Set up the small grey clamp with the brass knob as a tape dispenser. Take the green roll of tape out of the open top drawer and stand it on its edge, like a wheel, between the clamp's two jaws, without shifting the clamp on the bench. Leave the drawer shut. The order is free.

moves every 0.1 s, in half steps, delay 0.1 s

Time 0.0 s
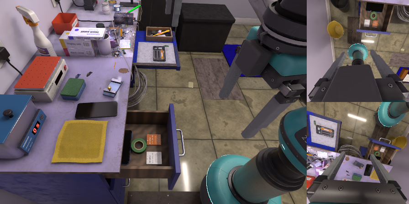C550 R516559395500600500517500401080e575530400 L538559300500600500482500598080e579514248

hold
R498502500500498500500
R494508497504494499500
R487518490508484499500
R477532481512472496500
R470544474516462496500e470514490
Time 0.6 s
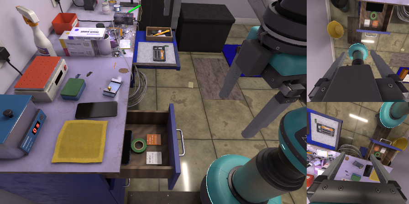C550 R514561394500600503523503403080e574530400 L538559300500600500482500598080e579514248

R463558464519450493500e464522487
R458570457521440493500e460524485
R457580449521432491500e457528483
R460588441521424489500e455536482
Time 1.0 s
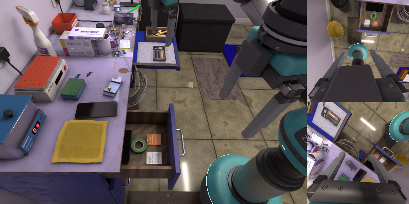C550 R505575386501598520561515422080e564536396 L538559300500600500483500598080e579514248

R463596430519418489500e455540480
R470600423515414488500e457546481
R479600418513412488500e459552483
R487600415509414489500e464554485
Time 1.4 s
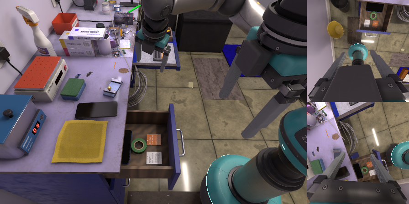C550 R498596371494595532596515475080e554545391 L538559300500600500482500598080e579514248

R497594414505420489500e470554486
R505586417503426490500e476550487
R512574422499432492500e480548488
R515560431497442494500e485542490
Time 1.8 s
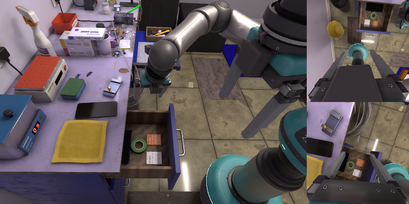C550 R498615352483594529594507533080e549556388 L538559300500600500482500598080e579514248

R515546446497456496500e489538493
R513534460497468496500e494530497
R509520475498480498500
R503508490
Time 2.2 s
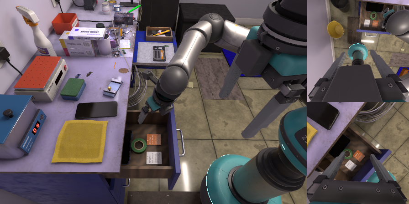C550 R501624342478595522580505560080e547563387 L538559300500600500482500598080e579514248

hold
hold
hold
hold
R500500500500498500500
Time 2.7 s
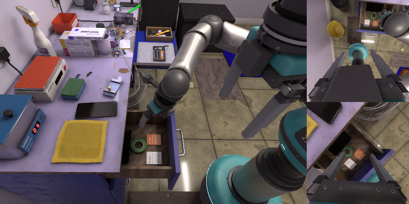C550 R501625341478595521579505561080e547563387 L538559300500600500482500598080e579514248

R500500498500496500500 L498504500500500500491
R497502496500490500500 L498512502500502500500
R493504493500484500500 L497524504500504502486
R489508491502478500500 L495540505499504506500
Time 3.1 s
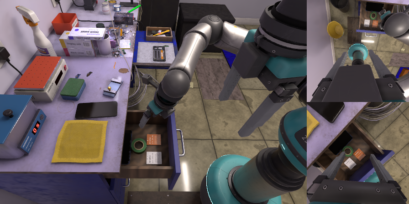C550 R500625340476595519574505567080e547563387 L538562300500600500484500599062e578515247

R486512488504474499500 L493556507499504508487
R486516488504474501500 L491576507498506514500e496506486
R486518486505474505500 L491590509496506519487e498506486
R488520485505474505500 L491598509497504523500e495506491
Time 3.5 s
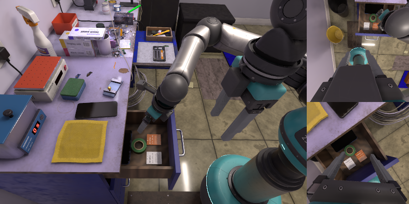C550 R497628337472594518560503580080e546564386 L536577302490599498488500599041e577517245

R486522486505472505500 L491606509499504522488e492508497
R484522488505472507500 L491608509499506524500
R486522488505474507500 L491608509497506525487
R486522486505474507500 L489608509497506525500
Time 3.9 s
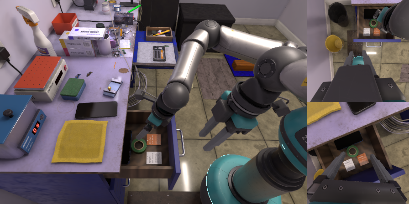C550 R495632335465592515545503589080e546566385 L534598303475597498491500600024e576518245

R486522486505474505500 L489608509499504524490e480508551
R486522488503474508500 L491606509499504524500
R486522488503472508500 L493606509499506524500
R489522489503472508500 L493604509499506522500
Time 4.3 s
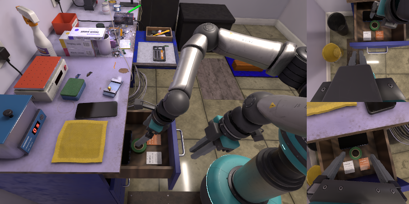C550 R492637332458590510526501596080e545568384 L533621305458591497494501600009e571521256

R489518491503474506500 L495598507501506520500e449574543
R493516495501476506500 L495586505502504518500e443592510
R496514497501480504500 L496574503502504514500e448598489
R500512500500484502500 L496554503e463582481
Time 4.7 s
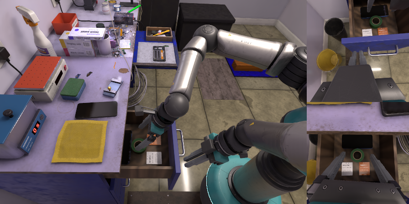C550 R490641330452588503506500600080e546570387 L532643306446584499499500600009e558541264

R500508500500488500500 L498538500501502504500e477562481
R500504500 L498520498e490532487
R500502500500498500500 L500510498e495516495
hold
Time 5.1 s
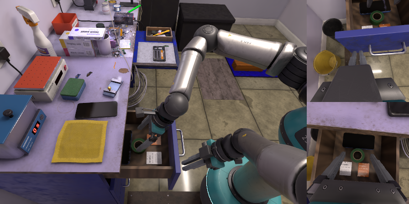C550 R490643330452588500500500600080e547571388 L532649306444583500500500600009e555549261

hold
hold
hold
R498514500 L500500500
R498530500
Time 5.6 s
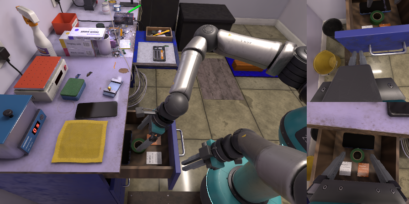C550 R490643330452588500500500600080e547571388 L532649306444583500499500600009e555550261

R496548501
R496556501500498502500
R498554500
R498546500
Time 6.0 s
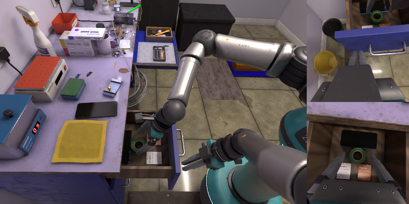C550 R489653330452588500499500600080e546577386 L532649306444583500500500600009e555550261

R498530500
R500514500
R500504500
hold
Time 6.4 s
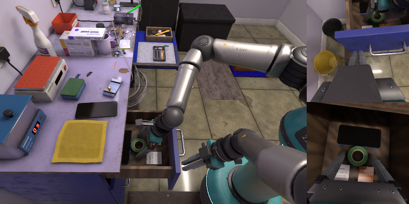C550 R489659330451587500499500600080e546579385 L532649306444583500500500600009e555550261

hold
R500500500500500500472
hold
hold
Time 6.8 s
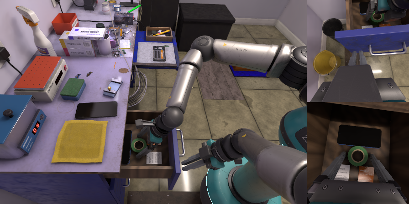C550 R489659330451587500499500600070e546579385 L532649306444583500500500600009e555550261

hold
hold
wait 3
R500492500
R500482500
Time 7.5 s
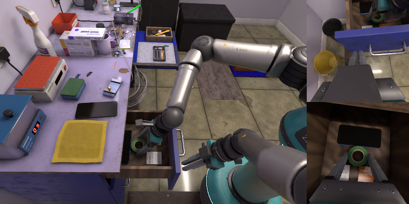C550 R489659330451587500499500600061e546579385 L532649306444583500500500600009e555550261

R500456500
R500430500e504462514
R500408500e504448514
R500396500
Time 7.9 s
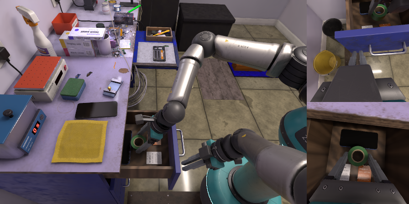C550 R489650330451587500499500600061e546574387 L532649306444583500500500600009e555550261

R500390500
R500390500500502500500 L498500500
R498394500500506498500 L496500501
R498398500499512496500 L492500499
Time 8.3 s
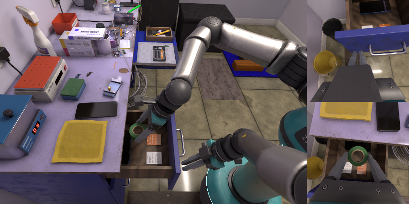C550 R489624330451587500500500600061e549561389 L532649306444583500500500600009e555550261

R500410502499522492500 L482500498
R499426508496532488500 L472500500
R496450517493544481500e490468473 L460500499e498510488
R495470527489554475500e490476473 L451500498498500502500e495520480
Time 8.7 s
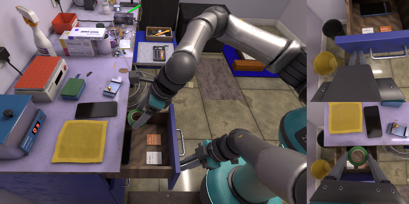C550 R489606332458591507519501598061e547554385 L527649306444583500500500600009e554550259

R493486537482558470500 L435500498499500506500e495524476
R490496548476562469500 L425500498499500508500e495532474
R485500554470562470500 L419500497499500510500e493540481
R480502559466562472500 L419500497500500512500e494542485
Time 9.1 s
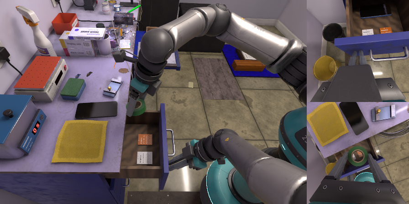C550 R487603340483598505560506579061e546554382 L514649306441581500500500600009e553557255

R476502564463562477500 L419500495500498512500e495536495
R474502564461560481500 L419500495500498514500e496530503
R470500562460560487500 L421498496498500514500e496540501
R464500563457560494500 L427498495498500512500e498538498
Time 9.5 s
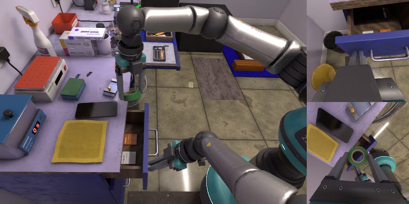C550 R482603354497598481590511542061e547558386 L497649306434576500500500600009e552565254

R460500564455560498500 L431498495500500512500e497530508
R458500564456558504500 L435498496500500514500e498522512
R455498560459556509500 L441498496500500514500
R455500558459554513500 L447498497500498514500
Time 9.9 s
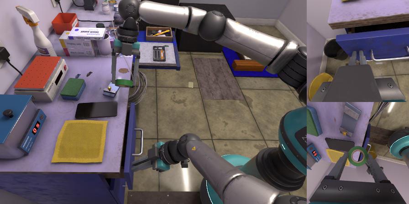C550 R475603365486589456599516500061e550562391 L485649306429571500500500600009e552569255

R458500550460548517500 L453498496500498512500e501534506
R461502541460540521500 L459498497500500512500e501536504
R468504530465530523500 L465498496499500510500e503522504
R475508523471518522500 L471498498e500512512
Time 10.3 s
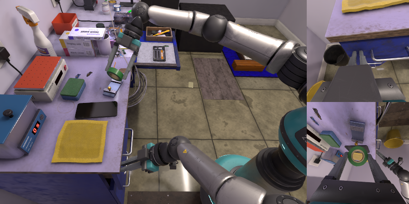C550 R465604377454566441588522457061e559571403 L475649306423563500500501600009e552576258

R484514514478508519500 L477498497501498504500e500506512
R489518509484502514500 L481498496
R495518505487500512500 L486498498
R498518500493498507500 L492500499
